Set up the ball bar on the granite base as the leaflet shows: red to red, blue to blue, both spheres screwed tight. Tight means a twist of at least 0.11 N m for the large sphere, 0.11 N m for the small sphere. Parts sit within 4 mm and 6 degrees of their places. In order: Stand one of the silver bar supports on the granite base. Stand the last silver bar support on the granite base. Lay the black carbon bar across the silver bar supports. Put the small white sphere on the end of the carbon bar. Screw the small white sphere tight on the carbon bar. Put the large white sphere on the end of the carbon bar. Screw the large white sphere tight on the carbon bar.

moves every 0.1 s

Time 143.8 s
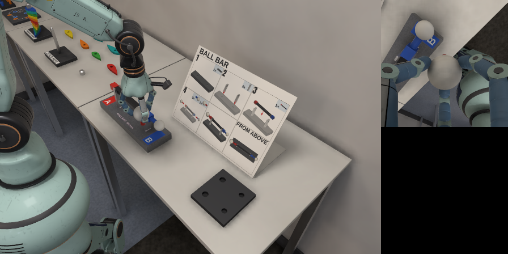C544 R461657427500600500438500422045t500470646i526515647m474515646e390548411

B518534511
B517532510
B516530509
B514528509
B513526509
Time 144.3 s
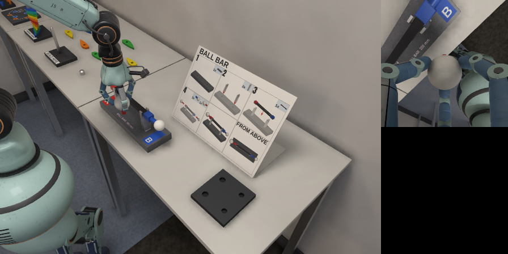C544 R444657440500600500441500419045t500470646i526515647m474515646e373548422

B512523508
B511519506
B509516505
B507513504
B505510503
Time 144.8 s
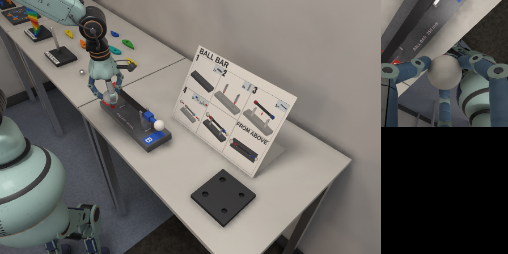C544 R434657447500600500443500418045t500470646i526515647m474515646e363548428

B503507502
B502504501
B503504501
Rt500513496i482490492 B507509504
B514517507
